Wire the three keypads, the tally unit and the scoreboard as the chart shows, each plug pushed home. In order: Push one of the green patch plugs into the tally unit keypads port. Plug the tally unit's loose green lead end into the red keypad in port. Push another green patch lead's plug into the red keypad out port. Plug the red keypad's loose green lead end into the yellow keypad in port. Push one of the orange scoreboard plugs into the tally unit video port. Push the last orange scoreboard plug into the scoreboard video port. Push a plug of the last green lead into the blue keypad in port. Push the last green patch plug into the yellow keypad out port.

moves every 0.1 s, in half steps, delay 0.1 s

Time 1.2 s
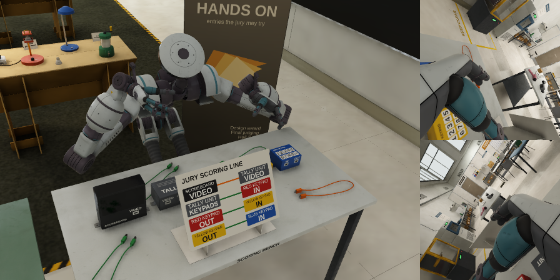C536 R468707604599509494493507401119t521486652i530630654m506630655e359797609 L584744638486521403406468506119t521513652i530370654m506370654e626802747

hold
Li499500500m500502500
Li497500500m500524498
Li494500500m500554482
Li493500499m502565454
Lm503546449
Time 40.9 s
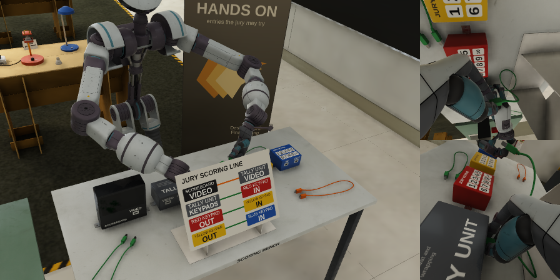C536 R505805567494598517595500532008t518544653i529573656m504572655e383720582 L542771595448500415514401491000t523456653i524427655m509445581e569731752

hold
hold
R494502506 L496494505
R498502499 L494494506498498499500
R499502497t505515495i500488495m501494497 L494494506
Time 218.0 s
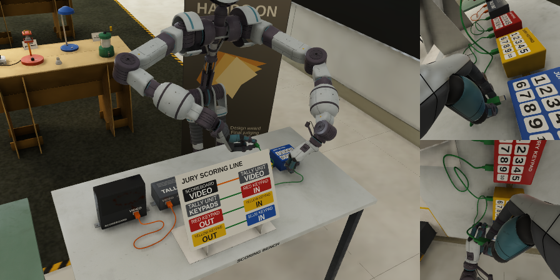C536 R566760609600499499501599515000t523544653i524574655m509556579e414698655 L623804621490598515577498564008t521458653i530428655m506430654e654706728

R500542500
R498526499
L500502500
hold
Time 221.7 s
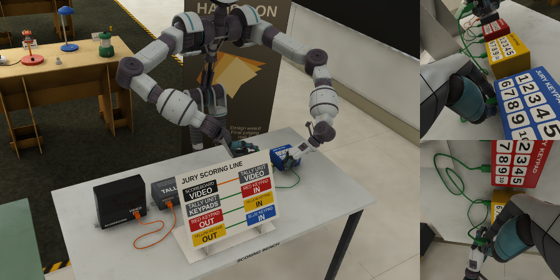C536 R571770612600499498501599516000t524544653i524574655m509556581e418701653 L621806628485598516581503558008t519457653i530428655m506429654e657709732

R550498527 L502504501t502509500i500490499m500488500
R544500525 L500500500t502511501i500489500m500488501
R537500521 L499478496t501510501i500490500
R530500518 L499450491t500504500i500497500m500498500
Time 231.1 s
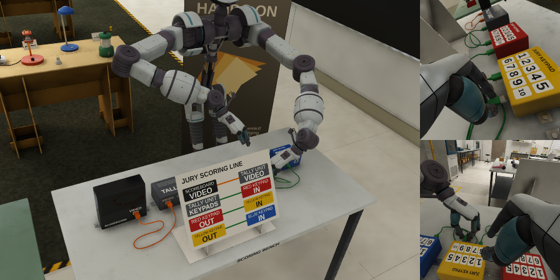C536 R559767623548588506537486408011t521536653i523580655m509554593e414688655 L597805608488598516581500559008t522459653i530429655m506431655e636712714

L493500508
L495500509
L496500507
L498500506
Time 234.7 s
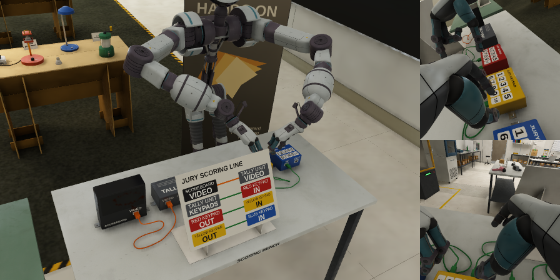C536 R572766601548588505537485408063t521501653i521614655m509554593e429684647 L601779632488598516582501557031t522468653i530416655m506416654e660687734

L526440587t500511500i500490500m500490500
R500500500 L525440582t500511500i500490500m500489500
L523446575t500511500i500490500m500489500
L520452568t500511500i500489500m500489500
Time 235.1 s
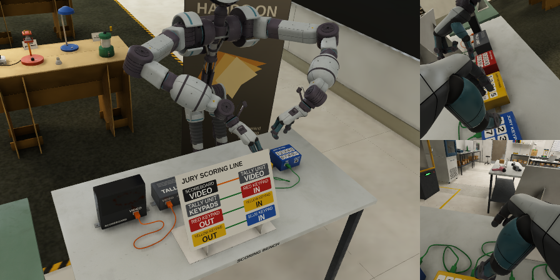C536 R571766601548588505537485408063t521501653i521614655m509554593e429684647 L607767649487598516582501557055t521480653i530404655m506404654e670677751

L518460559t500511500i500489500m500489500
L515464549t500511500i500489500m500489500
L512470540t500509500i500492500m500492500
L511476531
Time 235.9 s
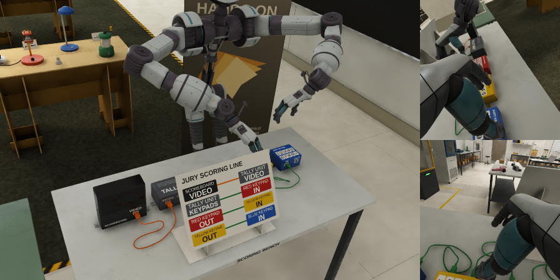C536 R572766601548588505537485408063t521501653i521614655m509554593e429684647 L612755665487598517582501557092t521499653i530386655m506386654e677669768

L500500500
L499500502
hold
hold
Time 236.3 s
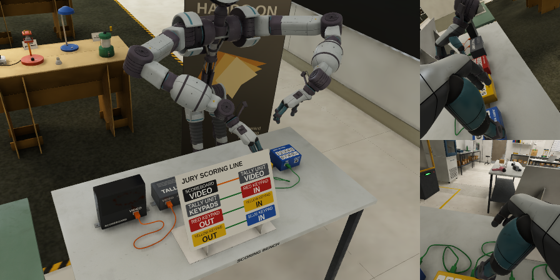C536 R572766601548588505537485408063t521501653i521614655m509554593e429684647 L612755665487598517582501557093t521499653i530386655m506386654e677669768

hold
hold
hold
hold
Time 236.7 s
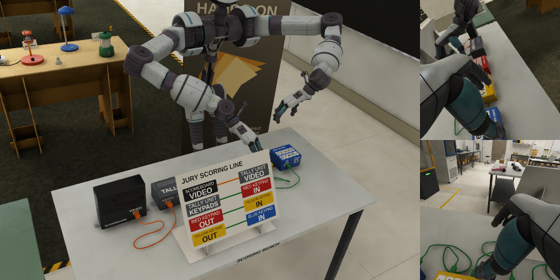C536 R572766601548588505537485408063t521501653i521614655m509554593e429684647 L612755665487598517582501557093t521499653i530386655m506386654e677669768

hold
hold
hold
hold
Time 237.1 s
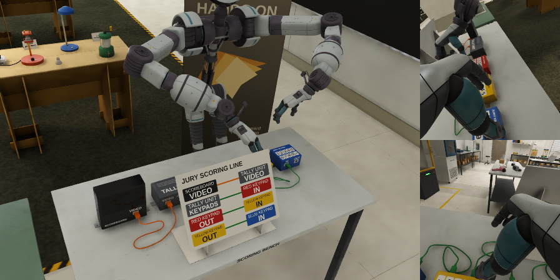C536 R572766601548588505537485408063t521501653i521614655m509554593e429684647 L612755665487598517582501557093t521499653i530386655m506386654e677669768

done
